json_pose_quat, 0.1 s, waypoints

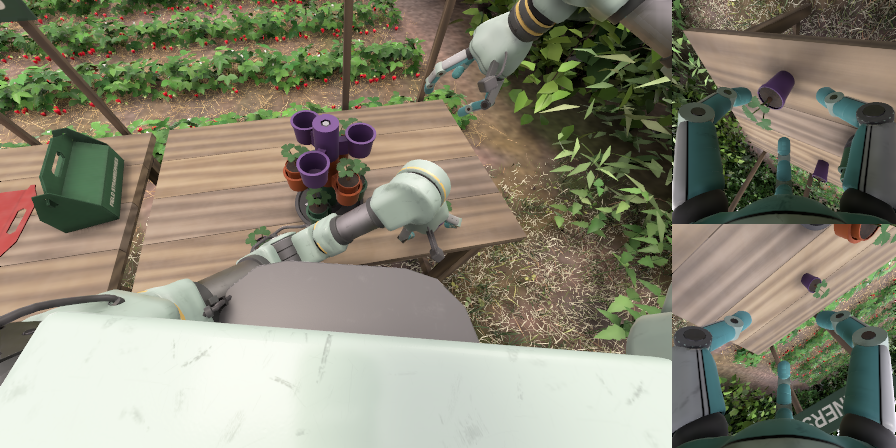R 606 -200 302, 33 30 -89, 67 60 45, 82, tips 0 -49 147, 42 24 147, -42 24 147. L 406 -185 110, 35 -36 -87, -60 62 -50, 81, tips 0 49 146, 42 -25 146, -42 -24 146. Base. Camera 93 2 613, 49 4 -87, 7 -100 0
{"right": {"position": [0.606, -0.200, 0.302], "rotation": [0.092, 0.397, 0.888, 0.211], "gripper": 0.082, "thumb": [0.000, -0.049, 0.147], "index": [0.042, 0.024, 0.147], "middle": [-0.042, 0.024, 0.147]}, "left": {"position": [0.406, -0.185, 0.110], "rotation": [0.096, -0.361, 0.896, -0.240], "gripper": 0.081, "thumb": [0.000, 0.049, 0.146], "index": [0.042, -0.025, 0.146], "middle": [-0.042, -0.024, 0.146]}, "base": [0.000, 0.000, 0.000]}

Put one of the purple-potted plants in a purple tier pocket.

{"right": {"position": [0.605, -0.200, 0.302], "rotation": [0.092, 0.395, 0.890, 0.210], "index": [0.043, 0.024, 0.147], "middle": [-0.042, 0.025, 0.147]}, "left": {"position": [0.417, -0.195, 0.090], "rotation": [0.094, -0.354, 0.899, -0.241]}, "base": [0.000, 0.000, -0.001]}
